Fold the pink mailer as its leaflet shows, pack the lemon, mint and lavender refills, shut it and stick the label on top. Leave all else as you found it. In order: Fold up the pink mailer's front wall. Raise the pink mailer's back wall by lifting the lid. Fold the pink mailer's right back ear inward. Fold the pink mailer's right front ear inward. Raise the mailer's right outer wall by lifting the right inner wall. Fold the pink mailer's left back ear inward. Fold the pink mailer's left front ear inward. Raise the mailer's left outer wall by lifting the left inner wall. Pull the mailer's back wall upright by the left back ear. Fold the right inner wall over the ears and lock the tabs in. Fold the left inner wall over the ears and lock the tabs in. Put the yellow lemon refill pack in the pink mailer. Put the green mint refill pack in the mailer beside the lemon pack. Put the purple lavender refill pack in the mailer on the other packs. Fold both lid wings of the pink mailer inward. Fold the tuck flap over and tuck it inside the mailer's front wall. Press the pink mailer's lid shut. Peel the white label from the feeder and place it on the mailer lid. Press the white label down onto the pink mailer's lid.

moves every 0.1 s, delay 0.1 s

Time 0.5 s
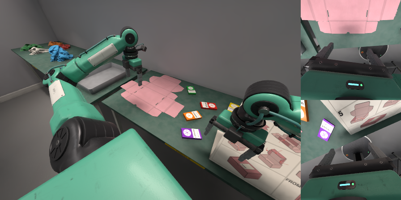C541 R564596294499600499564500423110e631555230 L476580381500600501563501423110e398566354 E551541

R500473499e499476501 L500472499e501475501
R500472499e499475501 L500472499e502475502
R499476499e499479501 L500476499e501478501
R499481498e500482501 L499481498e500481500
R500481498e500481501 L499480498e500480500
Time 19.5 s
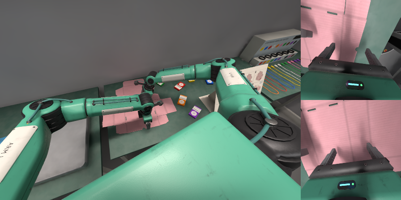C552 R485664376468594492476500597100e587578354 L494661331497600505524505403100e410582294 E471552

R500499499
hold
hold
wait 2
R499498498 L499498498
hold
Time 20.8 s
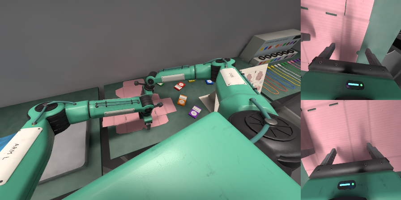C552 R485665376468594492476500597100e587579355 L494664332498600505524506403100e412585294 E471552

R498524498 L500516501
R500521498 L499510504
R500515498 L497505509
L495501514
L496499512
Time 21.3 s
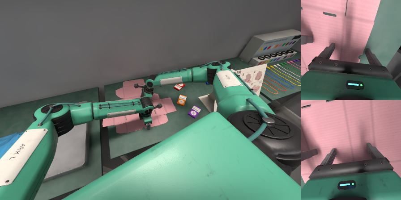C552 R484671377468594491476501597100e584583356 L493670336498600505523506403100e414588296 E471552

L498497506
L498494506
L498493506
R500515498 L498492506
L497490507
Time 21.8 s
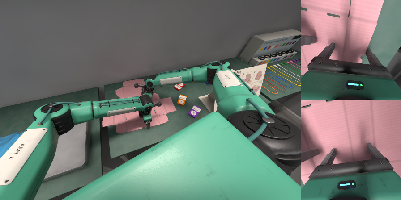C552 R484671377468594491476501597100e584582356 L493668337498600504523504403102e414587296 E471552

L497488508
L497487509
L497487510
L496487511
L496487512
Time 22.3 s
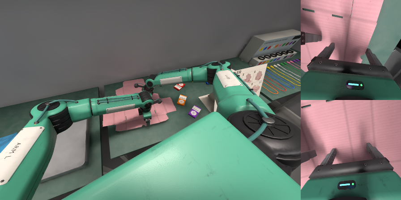C552 R484671377468594491476501597100e584582356 L493663339498600504523504403103e414584297 E471552

L496488513
L496492511
L493499503
L484509485
L472518471503500501500e468503487
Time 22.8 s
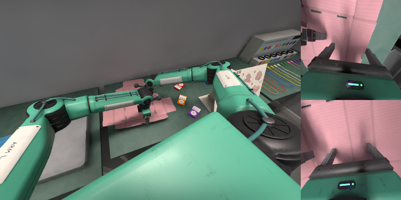C552 R484671377467594491476501597100e583582356 L490659340498600504523504403100e412582297 E471552

L465524470503500500500e465505484
L463522482504500501500
L474513498504500501500
R501515497 L487499509505500501500
L495487510507500502500
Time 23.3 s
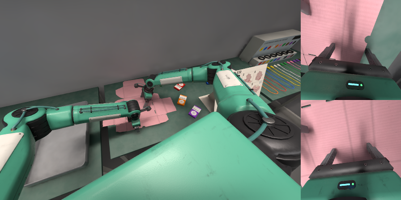C552 R484671377468594491476501597100e584582356 L476669332497599511523511403100e398584290 E471552

L498480508510500503500
L497476511510500503500
L495474516509500502500
L493474523508499502500
L492477530507499502500e501484504
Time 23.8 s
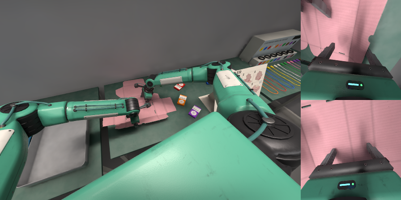C552 R484671377467594491476501597100e584582356 L474657337493596526522527406102e396578290 E471552

L490485536505500501500e503488504
L490493536e505493504
L490501534
L491506530
L493510524
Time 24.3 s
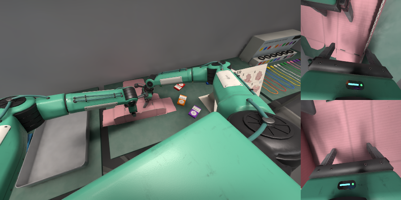C552 R484671377467594491476501597100e584582356 L470652354492595530522531408101e397573292 E471552

L495510518
L497506510
L499499501
L502489490499500500500
L504481481496500499500
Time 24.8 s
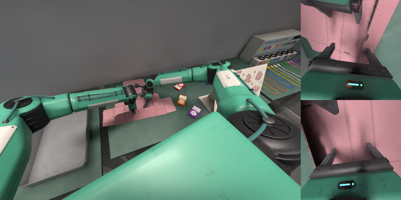C552 R484671377467594491476501597100e584582355 L469655359492595530522531408100e400575293 E471552

L505477477494500498500
R502509498500501498500 L505479483492500496490
R506490501500505495500 L502491503491501489500
R512474510500508492500e501481505 L502505518492501483500e495516494
R514468527500509491500 L505517516495501484500e500523495
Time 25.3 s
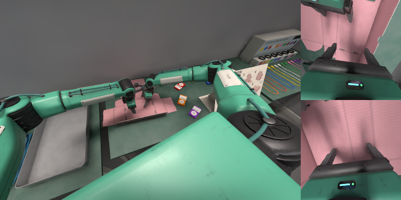C552 R486668377472596492480502598100e584581355 L471647353503598517524516404090e396572290 E471552

R516477540500509490500 L510523508497501488500e505526496
R516489547500509490500 L514526504498501489500e509528497
R513498550500509490500 L516526505498501489500e511528497
R508505552499509490500 L517525505498501489500e513527497
R502509552500509490500 L517526503499500491500
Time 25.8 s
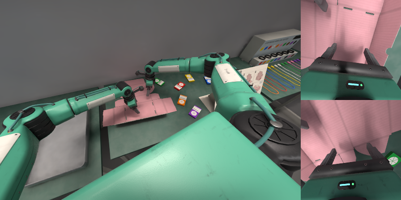C552 R494661400488599494497505600100e579574358 L478660359526596510524504403090e398585288 E471552

R498512551500509490500 L512529502500500495500
R496512543500508492500 L507529500500500498500
R497507523501504495500 L503517499
R499503507
R501502501
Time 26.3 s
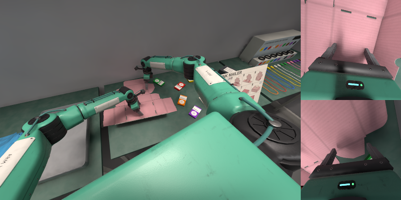C552 R493666421501600494509506599100e556579361 L483669361533594509524501403090e405595288 E471552

hold
hold
hold
R500500500
R500501500
hold
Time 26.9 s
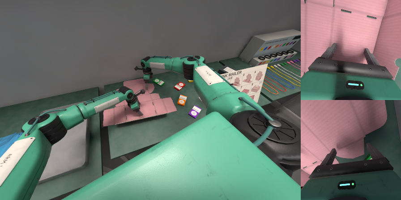C552 R493667421501600495509505599100e555579361 L482669361533594509524501403090e404595288 E471552

hold
R500499500
hold
R501504500
R501512501
R501514500
R500511499
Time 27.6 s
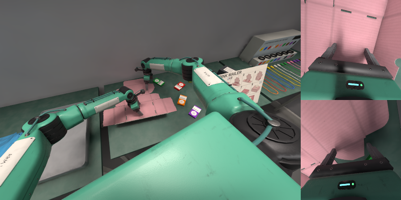C552 R493670422501600495509505599100e554581361 L482669361533594509524501403090e404595288 E471552

R500507494
R499503488
R499501488
R499499491
R499496492498500500500
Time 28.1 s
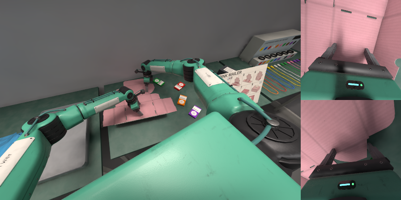C552 R493672419501600496510503599102e555582360 L482669360532594509523501403090e404595288 E471552

R499494492
R499491493e500494501
R499490492
R499486491
R499483490
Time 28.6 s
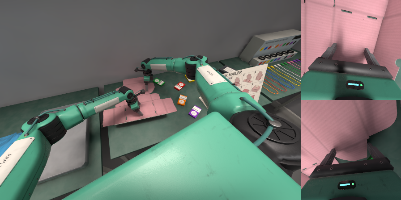C552 R494667418501600497510503599103e558579361 L482669360532594509523501403090e404594288 E471552

R500480488498499500507
R500478485
R501478482
R501479481
R500485483e507491500
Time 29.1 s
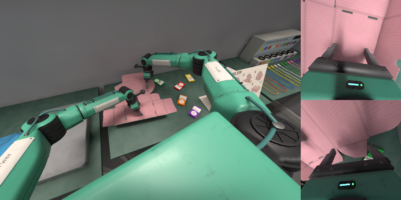C552 R495656415500600498510502599104e565573362 L482669360532594509523501403090e404594288 E471552

R499494488 L501512500500499500510
R498505502 L501504500
R497517516497499500500 L500492500
R498522524 L479481494e478488494
R498523518 L449474486e454482482
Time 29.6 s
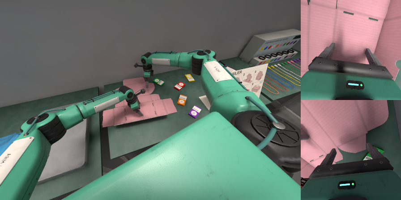C552 R494658416501600494510506599100e563572361 L482667359532594509524501403100e404594287 E471552

R498522509 L419481476500500503500e440482470
R498522504 L402491470498501507500e440482463
R499519502 L402503470498501507500e447488459
R500514500 L412513473499500504500e456497456
R501507499 L443522481e476507470
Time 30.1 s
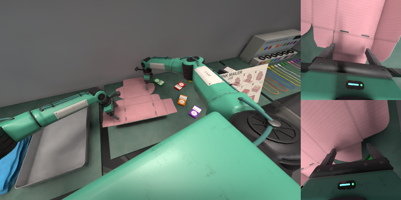C552 R494669421501600494510505599100e555580360 L438662348525597507523502403100e376584271 E471552

L478526491e497512490
R500500499 L500521498
L502510500
L502510500
hold
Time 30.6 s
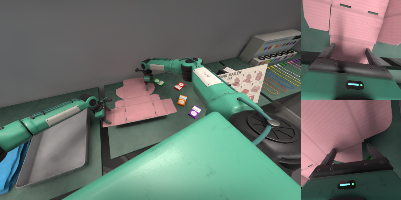C552 R494671422501600495510505599100e553581361 L427669345524597507524501403100e369588265 E471552

hold
R500501491
R501501484500501500500
R502494486
R502483492
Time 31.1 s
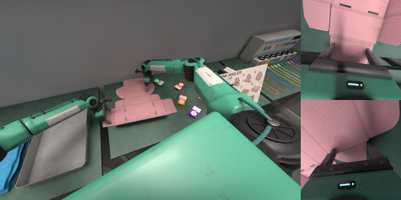C552 R494671418501600495510505599101e556581361 L427669345524597507523501403100e369588265 E471552

R501472492
R501463489499499501500e517480503
R505454483500496505500e534475500
R510449476500492510500e548476496
R514450470500489513500e556480490
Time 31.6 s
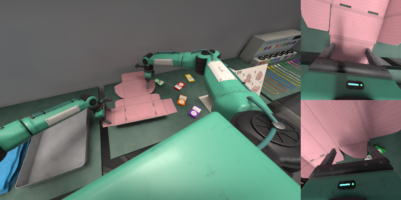C552 R496653412496600496507504600101e568572361 L428669345524597506523501403100e370587265 E471552

R516453466500488513500e556484485
R517459461500488513500e556488480
R517464455500489514500e555491476
R518472448500489513500e554494472
R520478442500490511500e550494470
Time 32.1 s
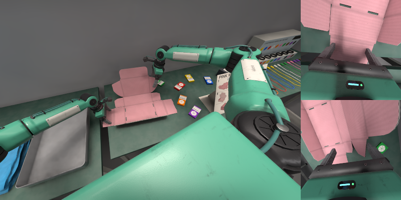C552 R505631392472596494485502599101e599564352 L427669345524597506522501403100e369588265 E471552

R518486437499493507500
R515494434
R513503435
R513512437
R512522441
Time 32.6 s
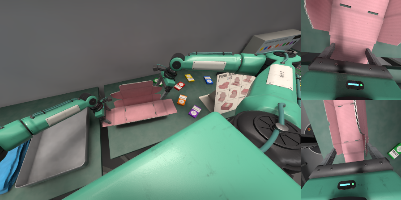C552 R514626359464593492477500597101e621561337 L427669345524597506522501403100e369587265 E471552

R511529447
R509532455
R508530465
R504520479
R501506494
